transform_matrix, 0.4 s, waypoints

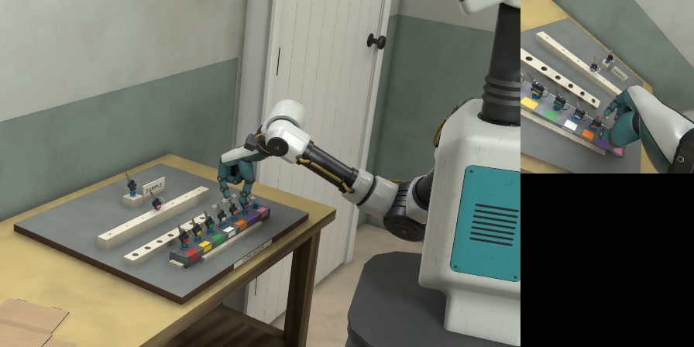R 496 -423 107, 0 0 -100, 96 -29 0, 13, tips 15 27 124, 15 66 125, 6 44 72, -10 41 65, -21 40 59. Base. Camera 79 1024 773, 23 -90 -38, -96 -28 9
matrix: 0.293 0.956 -0.003 0.496 0.956 -0.293 -0.002 -0.423 -0.003 -0.002 -1.000 0.107; gripper: 0.013; thumb: 0.015 0.027 0.124; index: 0.015 0.066 0.125; middle: 0.006 0.044 0.072; ring: -0.010 0.041 0.065; little: -0.021 0.040 0.059
base: 0.000 0.000 0.000

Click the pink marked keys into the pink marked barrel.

matrix: 0.289 0.957 -0.003 0.544 0.957 -0.289 0.001 -0.415 0.000 -0.003 -1.000 0.132; index: 0.015 0.066 0.126; middle: 0.006 0.044 0.074; ring: -0.010 0.040 0.066; little: -0.021 0.039 0.060
